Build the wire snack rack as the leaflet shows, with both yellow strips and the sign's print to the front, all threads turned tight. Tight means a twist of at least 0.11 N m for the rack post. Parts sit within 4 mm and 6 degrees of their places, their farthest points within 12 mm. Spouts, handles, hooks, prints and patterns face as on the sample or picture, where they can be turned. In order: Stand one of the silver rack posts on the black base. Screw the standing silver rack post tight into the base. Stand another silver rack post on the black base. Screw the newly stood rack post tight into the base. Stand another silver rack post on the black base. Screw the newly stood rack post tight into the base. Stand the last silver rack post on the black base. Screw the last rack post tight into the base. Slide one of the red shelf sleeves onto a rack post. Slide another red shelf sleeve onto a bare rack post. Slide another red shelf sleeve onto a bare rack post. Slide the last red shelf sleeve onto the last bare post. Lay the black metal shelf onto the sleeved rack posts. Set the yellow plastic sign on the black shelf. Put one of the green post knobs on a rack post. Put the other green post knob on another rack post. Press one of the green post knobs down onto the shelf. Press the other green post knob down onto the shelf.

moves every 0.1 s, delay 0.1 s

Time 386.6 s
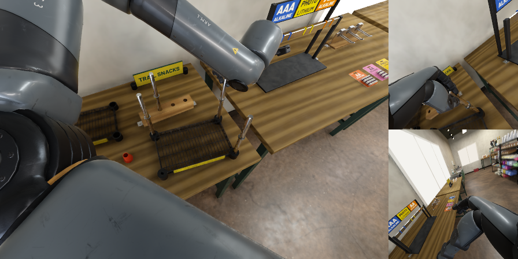C558 R625561284475554580595500530096t517487622i529606623m506607625r482607621e593602182 L527605358500600500520500402006t517464623i525441625m506441625r487460563e445519335

L500500499500554501500t503475489i499513495m500514493r500500497e451503487
L500500499500555501500i499512495r500500497
L500500499500555501500e464501485
L500500499500548500500t503475490r500499498
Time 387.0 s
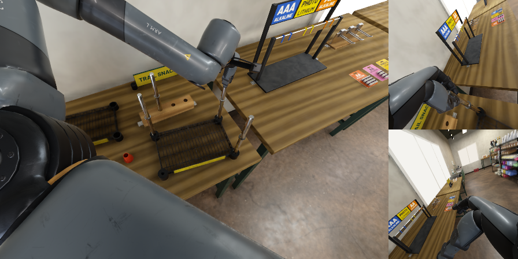C558 R625560284475554580595500530096t517487622i529606623m506607625r482607621e594602182 L527605357499600500443499418006t517464623i525442624m506441625r487460559e427520329

L500501499500539500500e492490492
L501501498500534500500
L501500498500531500500r500499499
L501500499501527501500
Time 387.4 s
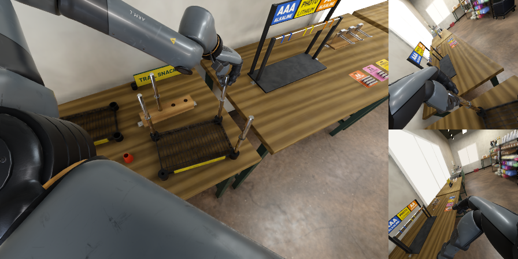C558 R625561284475554580595500530096t517487622i529606623m506607625r482607621e593602181 L527605357500600500407500463006t517464623i525442624m506441625r487459557e426515327

L500500500501524501500e507499503
L500500500501523501500e498517507
L499501500500523501500
L498501500500529502500e499531512
